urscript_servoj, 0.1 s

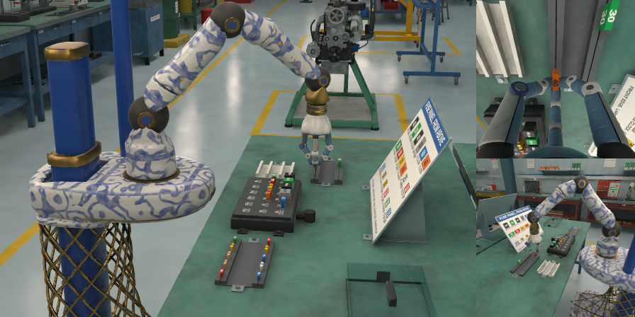R joints -10 35 18 97 -13 50 62, 507 197 61, 0 1 -100, 88 -48 0, 6, tips 0 -11 146, 10 6 145, -9 5 145. Torso joints 525. Base. Camera 630 -1707 705, -18 93 -32, 98 18 -1
servoj([-0.1753, 0.6089, 0.3172, 1.6926, -0.2229, 0.8677, 1.0799])
rq_move(244)
set_thumb([0.000, -0.011, 0.146])
set_index([0.010, 0.006, 0.145])
set_middle([-0.009, 0.005, 0.145])
set_torso([0.525])
set_base([0.000, 0.000, 0.0000])

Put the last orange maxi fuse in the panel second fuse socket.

servoj([-0.0973, 0.5322, 0.3240, 1.7574, -0.1967, 0.8798, 1.0022])
rq_move(255)
set_thumb([0.000, -0.002, 0.141])
set_index([-0.003, -0.002, 0.137])
set_middle([0.003, -0.002, 0.138])
set_base([0.000, 0.000, 0.0001])
